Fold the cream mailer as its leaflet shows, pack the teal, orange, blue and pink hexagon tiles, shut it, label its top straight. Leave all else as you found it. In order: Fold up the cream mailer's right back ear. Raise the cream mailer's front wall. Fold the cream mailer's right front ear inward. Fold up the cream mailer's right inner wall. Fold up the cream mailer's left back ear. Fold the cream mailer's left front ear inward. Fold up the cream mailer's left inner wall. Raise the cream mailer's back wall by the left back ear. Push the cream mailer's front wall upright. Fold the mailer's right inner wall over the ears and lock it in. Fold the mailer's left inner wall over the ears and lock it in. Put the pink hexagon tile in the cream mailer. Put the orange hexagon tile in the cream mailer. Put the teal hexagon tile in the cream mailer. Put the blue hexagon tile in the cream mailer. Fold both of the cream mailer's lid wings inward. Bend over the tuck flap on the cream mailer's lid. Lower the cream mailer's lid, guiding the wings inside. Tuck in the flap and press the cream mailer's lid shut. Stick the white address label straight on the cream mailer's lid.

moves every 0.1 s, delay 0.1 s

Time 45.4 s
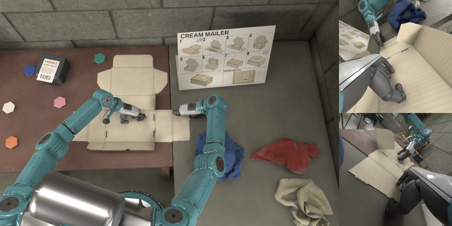C571 R512843366488599502402488514028t516517607i517575608m506543574e531782299 L452844360500597475401496485023t517480606i517428606m506457573e383784318

R495492501
R493488501t502504498
R491486501
R489485500t502505497
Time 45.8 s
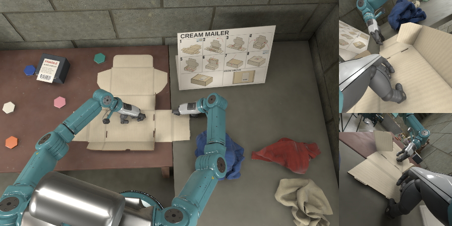C571 R512839366488599502402488514029t516516608i517575608m506543574e533782297 L452844360500597475401496485023t517480606i517428606m506457573e383784318

R486484500499500500500t502506497
R483484500t500501500i500499500
R481485500t500503500i501496498m500500499
R479488500t499502500m500500497
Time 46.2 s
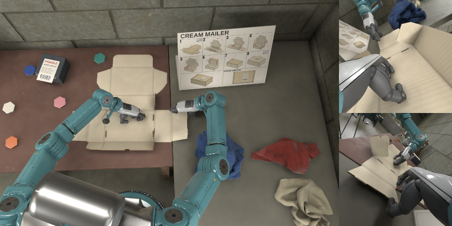C571 R508831366489599502402489514028t516516608i517574608m506543574e535782296 L452844360500597475401496485023t517481606i517429606m506457573e383784318

R477490500i500497499
R475493500m500500497
R473497500499500500500t501504499i500498500
R473502500t501506499i501496500
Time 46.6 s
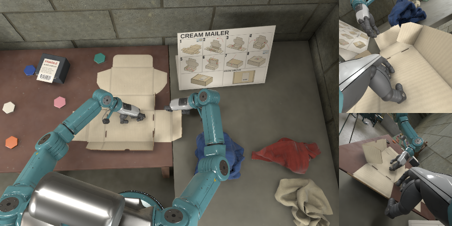C571 R500825366489599502402489514025t516517607i517571606m506543571e534783296 L452844360500597475401496485023t517480606i517428606m506457573e383784318

R476510500m500500499
R480516500t500504500i500496500m500500498
R484519499t500504500i500495499
R489519499t500501502i500495499
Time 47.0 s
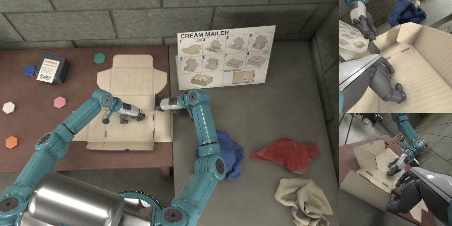C571 R490826366490599502402489514012t517528603i518566606m506544569e531785297 L452844360500597475401496485023t517480606i517428606m506457573e383784318

R494513500t501501503i501495499
R497503501t500502501i500497500
Rt500502500i500498501m500500501
R500501501500500500500t500502500i500498501
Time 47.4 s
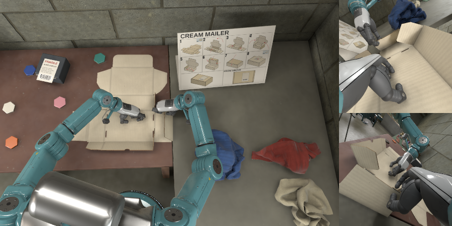C571 R488830366489599501402489514008t517529605i518560606m506543568e530786296 L452844360500597475401496485023t517480606i517428606m506457573e383784318

R501501501i500498500
R506501501500498499500t500502500i500497500m500500501
R512500500500496498500t501502500
R516500500500496498500t501502500i500498500
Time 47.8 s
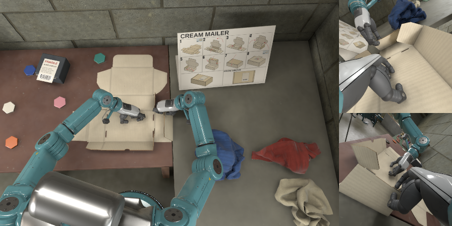C571 R489830366490599501401490513005t517531605i518559606m506543569e530786297 L452844360500597475401496485023t517480606i517428606m506457573e383784318

R516500500499496498500t500502500i500498500
R516500500499495497500t500502500i500497500
R514499500500495497500t500503499
R509499500t501504499i501496499
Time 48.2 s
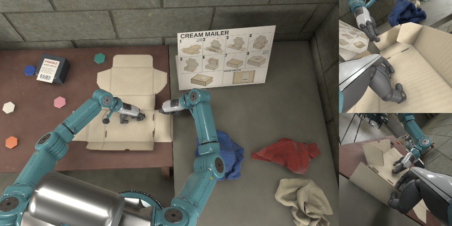C571 R496829365493600500400493507001t518533605i519556607m506543570e531783298 L452844360500597475401496485023t517480606i517428606m506457573e383784318

R503497501t501504499i501496499
R498491501499500496500t501505499i501496499
R494484501499500493500t500505499i500496499m500500499e504491504
R491479501t500505498i500496498
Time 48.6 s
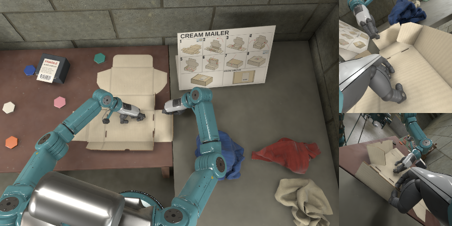C571 R497826365498600500400498504000t518537605i520552606m506543570e533781299 L452844360500597475401496485023t517480606i517428606m506457573e383784318

R490476501t500506497i501494497
R487476502t501507497m500501499
R483477502t501508496i502493496
R479480501t501509496i502492496m500500499
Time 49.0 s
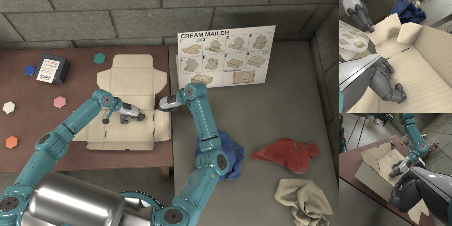C571 R493816365501600500400501504000t518538606i520552607m506544568e533778301 L452844360500597475401496485023t517480606i517428606m506457573e383784318

R475484501500500499500i500491494m500500499
R466490501499500494500t501511494
R455495501499500489500t501512493i497489492m500500499
R450502502499500487500
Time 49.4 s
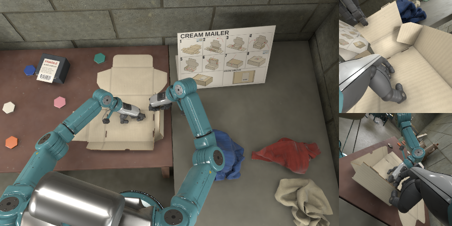C571 R483810365505600500400505505000t518538606i521552608m506544567e529777304 L452844361500597475401496485023t517480606i517428606m506457573e383784318

R453508502500499488500t502513493i501488492m500500499
R471507501500499492500
R491504501t502511494i501489492
R504501502t501504498i501496497
